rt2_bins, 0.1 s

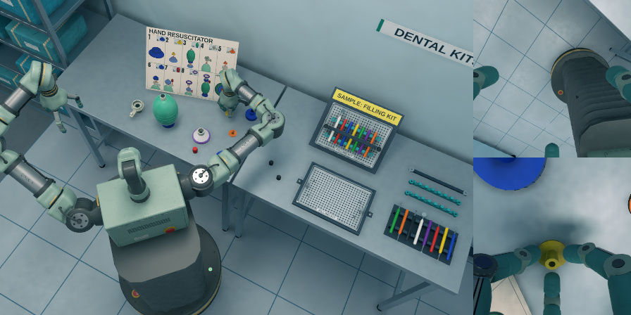R 459 -465 23, 1 -1 -100, -30 96 -1, 27, tips 0 -22 147, 19 11 146, -19 11 147. L 434 202 321, 0 0 -100, 36 -93 0, 119, tips 0 68 147, 58 -34 147, -58 -34 147. Base. Camera -589 -91 1673, 43 -18 -89, -31 -95 4

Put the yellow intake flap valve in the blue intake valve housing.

0 128 128 128 128 128 128 223 128 128 128 128 128 128 128 128 128 128 128 128 128 128 128 40 128 128 128 128 128 128 128 128 128 128 128 128
